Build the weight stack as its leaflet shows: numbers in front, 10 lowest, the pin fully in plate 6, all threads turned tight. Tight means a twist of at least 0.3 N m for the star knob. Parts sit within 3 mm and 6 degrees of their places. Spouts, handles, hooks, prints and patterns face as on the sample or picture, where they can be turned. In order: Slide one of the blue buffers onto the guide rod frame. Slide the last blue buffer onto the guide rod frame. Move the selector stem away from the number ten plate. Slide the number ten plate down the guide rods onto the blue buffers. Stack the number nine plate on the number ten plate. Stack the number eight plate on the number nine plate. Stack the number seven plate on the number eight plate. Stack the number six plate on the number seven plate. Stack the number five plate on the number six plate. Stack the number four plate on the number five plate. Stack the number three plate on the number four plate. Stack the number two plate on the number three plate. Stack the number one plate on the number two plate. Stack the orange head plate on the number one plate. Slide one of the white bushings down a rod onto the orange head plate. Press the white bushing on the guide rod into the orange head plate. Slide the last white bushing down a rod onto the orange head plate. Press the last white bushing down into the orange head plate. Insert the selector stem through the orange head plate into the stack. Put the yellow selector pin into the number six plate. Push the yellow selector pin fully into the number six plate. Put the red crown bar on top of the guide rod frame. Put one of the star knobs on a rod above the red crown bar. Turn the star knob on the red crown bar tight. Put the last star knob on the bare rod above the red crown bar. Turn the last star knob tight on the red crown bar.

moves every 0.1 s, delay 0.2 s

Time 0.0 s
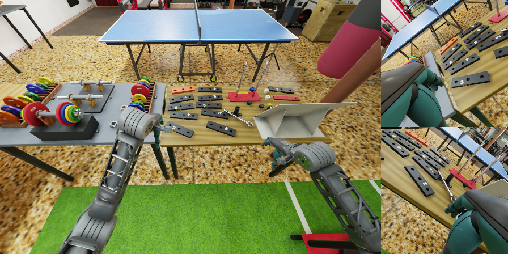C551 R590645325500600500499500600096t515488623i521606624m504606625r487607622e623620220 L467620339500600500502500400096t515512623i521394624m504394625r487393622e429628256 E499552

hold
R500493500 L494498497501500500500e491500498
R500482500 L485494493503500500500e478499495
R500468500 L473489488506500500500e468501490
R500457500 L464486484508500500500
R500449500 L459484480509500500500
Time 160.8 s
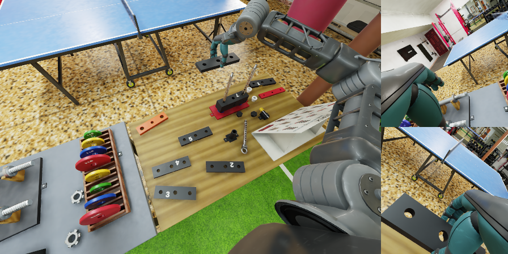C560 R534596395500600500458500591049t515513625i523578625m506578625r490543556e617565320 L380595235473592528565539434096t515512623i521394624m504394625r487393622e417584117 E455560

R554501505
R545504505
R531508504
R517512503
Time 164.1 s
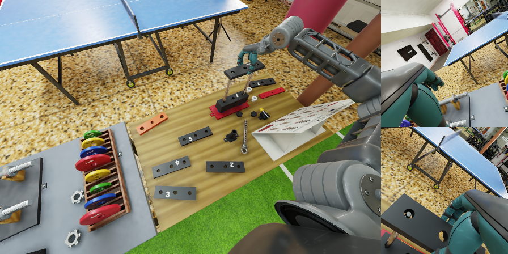C560 R566610397503600499458502591049t514513625i524577625m506578625r490543556e631570305 L380596235473592528565539434096t515512623i521394624m504394625r487393622e417584117 E455560

R500501501
R500501501
hold
hold
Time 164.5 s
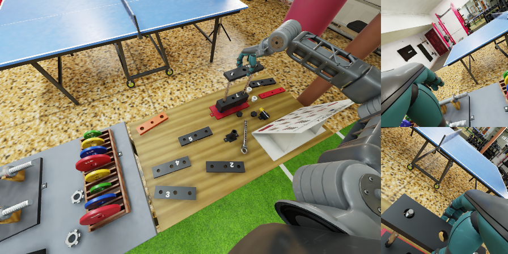C560 R566612397503600499458502591049t515513625i524577625m506578625r490543556e631570305 L380596235473592528565539434096t515512623i521394624m504394625r487393622e417584117 E455560

hold
R500506501e500505499
R500519501e500503500
R500533501e499502501
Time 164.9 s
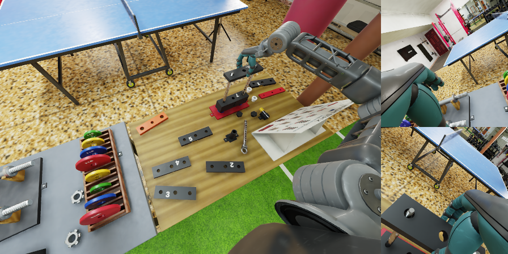C560 R566613397503600499458502591049t515513625i524577625m506578625r490543556e631570305 L380596235473592528565539434096t515512623i521394624m504394625r487393622e417584117 E455560

R501542501
R500547501
R500549501
R500549501
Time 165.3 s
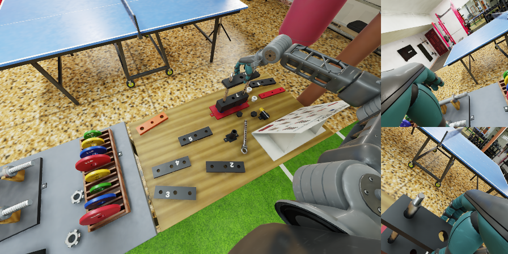C560 R566626397503600499458502591049t515513625i524577625m506578625r490543556e631571305 L380596235473592528565539434096t515512623i521394624m504394625r487393622e417584117 E455560

R500547501
R500540501
R500531501
R500520501
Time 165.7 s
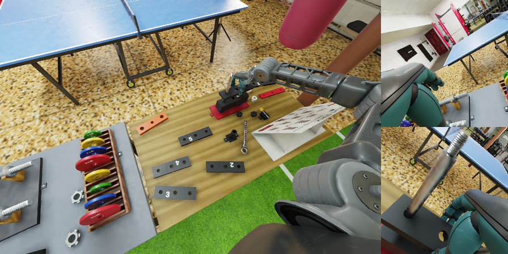C560 R566647397503600499458503591049t515513625i524577625m506578625r490543556e628570308 L380596235473592528565539434096t515512623i521394624m504394625r487393622e417584117 E455560

R500511501
R500505502
R500504501
R500501501
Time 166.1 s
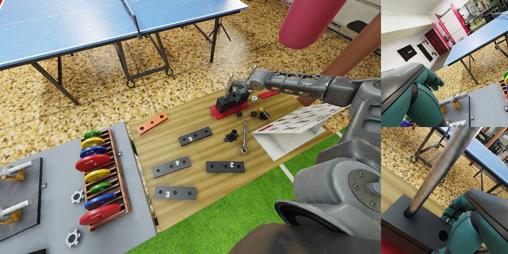C560 R566658397503600499458502591049t515513625i524577625m506578625r490543556e625570312 L380595235473592528565539434096t515512623i521394624m504394625r487393622e417584117 E455560

hold
R501500500
hold
R500497500500500500500
hold
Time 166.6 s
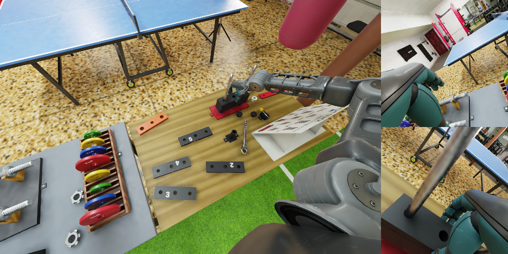C560 R566660397503600499458502591049t515513625i524577625m506578625r490543556e625570312 L380596235473592528565539434096t515512623i521394624m504394625r487393622e417584117 E455560

hold
hold
R500497501
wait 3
Rt505544486i498478495m499478492
R500500501t502522496i499489498m500489497
Rt500499500i500501500m500500501
Rt500498500i500502500m500502500
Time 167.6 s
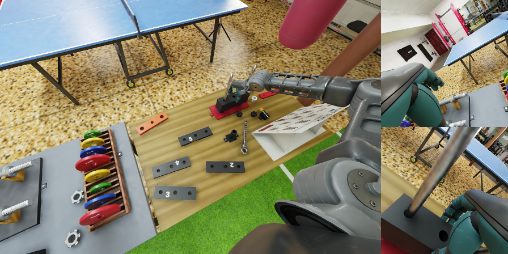C560 R566660397503600499458502591049t515513625i524577625m506578625r490543556e625570312 L380596235473592528565539434096t515512623i521394624m504394625r487393622e417584117 E455560

Rt500497500i500505500m500505500
Rt500493499i500510500m500510499r500499503
Rt500495500i500507500m500507500r500498506
Rt500499500i500502500m500502500r500497507
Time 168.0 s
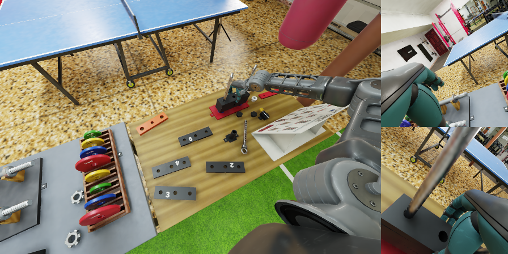C560 R566660397503600500458502591055t515509625i524579625m506579626r490543556e625570312 L380596235473592528565539434096t515512623i521394624m504394625r487393622e417584117 E455560

Rt500503500r500499505
Rr500500504
Rt500499500i500502500m500502500
R500493500t500496500i500505500m500505500r500500502
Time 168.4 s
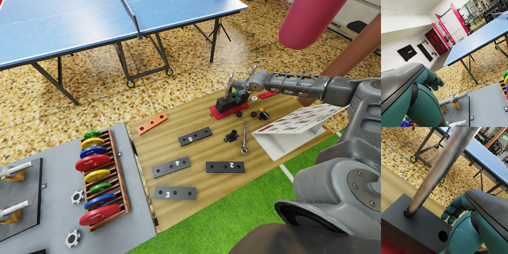C560 R566660397503600499458502591065t515506624i524586625m506586626r490540563e625570312 L380596235473592528565539434096t515512623i521394624m504394625r487393622e417584117 E455560

R500483500t500499500i500501500m500501500
R500468501t500495500i500506500m500506500
R500454501
R500445501
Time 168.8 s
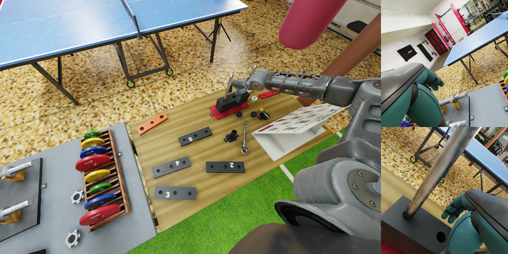C560 R566657397503600499458502591069t515505624i524589626m506589626r490540566e626570311 L380596235473592528565539434096t515512623i521394624m504394625r487393622e417584117 E455560

R500442500t500498500
R500442500e507503490
R499442500
R498442499500498500500
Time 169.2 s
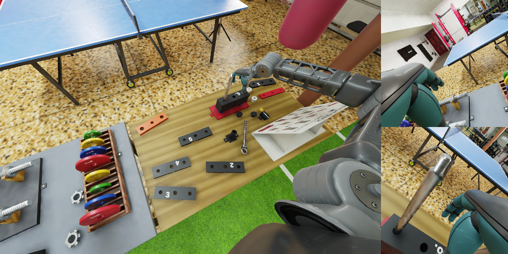C560 R566636398503600500458502591077t515501624i524593626m507593626r490540566e630569306 L380596235473592528565539434096t515512623i521394624m504394625r487393622e417584117 E455560

R496442496500495500500
R492447492500491500500
R487455488500486500500
R483468484500482500500
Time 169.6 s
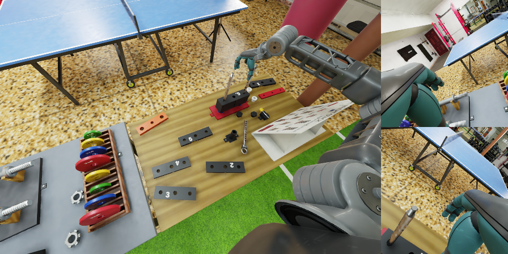C560 R565612397503600500456501590078t515500624i524593626m507593626r490540566e631569304 L380596235473592528565539434096t515512623i521394624m504394625r487393622e417584117 E455560

R482482483499480500500
R481494483499480500500
R481499483500480500500
R482503483500480501500e498503502
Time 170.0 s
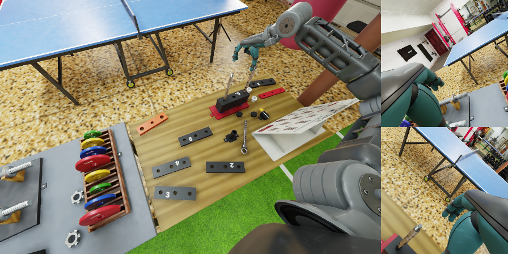C560 R559598391503600500436501577078t515500624i524593626m507593626r490540566e630569305 L380596235473592528565539434096t515512623i521394624m504394625r487393622e417584117 E455560

R484506484500480501500e497504503
R484507486500480500500
R484509486500480500500
R485512486499480500500
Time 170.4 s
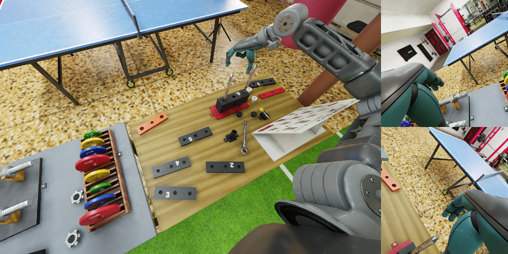C560 R552599384502600501417501556078t515500624i524593626m507593626r490540566e630569306 L380595235473592528565539434096t515512623i521394624m504394625r487393622e417584117 E455560

R487514487499480500500
R488516488500479500500
R488518489500480501500
R488520489499480501500
